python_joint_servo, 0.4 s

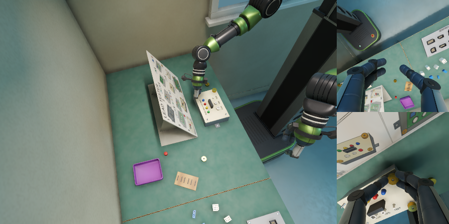R joints -4 3 71 39 -53 110, 494 -134 64, 0 0 -100, -56 -83 0, 14, tips 0 -18 144, 12 13 146, -12 14 146. L joints 12 -17 124 -24 -75 -143, 389 329 268, 0 0 -100, 65 76 0, 29, tips 0 23 145, 12 -22 147, -12 -23 147. Torso joints 833. Base. Camera 810 422 926, -13 -51 -85, -92 38 -9
right.servo_j([-0.076, 0.051, 1.231, 0.679, -0.925, 1.924])
right.gripper.move(0.014)
right.move_thumb(0.000, -0.018, 0.144)
right.move_index(0.012, 0.013, 0.146)
right.move_middle(-0.012, 0.014, 0.146)
left.servo_j([0.205, -0.295, 2.171, -0.420, -1.307, -2.495])
left.gripper.move(0.029)
left.move_thumb(0.000, 0.023, 0.145)
left.move_index(0.012, -0.022, 0.147)
left.move_middle(-0.012, -0.023, 0.147)
torso.move(0.833)
base.move(0.000, 0.000, 0.000)

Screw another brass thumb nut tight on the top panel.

right.servo_j([-0.076, 0.048, 1.236, 0.674, -0.921, 1.933])
right.gripper.move(0.018)
right.move_thumb(0.000, -0.021, 0.145)
right.move_index(0.012, 0.015, 0.146)
right.move_middle(-0.012, 0.016, 0.147)
left.move_middle(-0.012, -0.022, 0.147)
